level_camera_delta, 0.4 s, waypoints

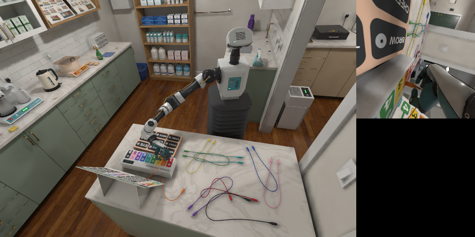R -185 928 608, -1 47 -88, 100 0 -2, 6, tips 18 32 106, 18 62 108, 6 43 74, -10 40 66, -21 40 59. Base. Camera 1898, -6 68 73, 100 9 0

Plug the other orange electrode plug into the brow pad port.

R500448535503501499501t500500500i500500500m500500500r500500500l500499501 B500500500
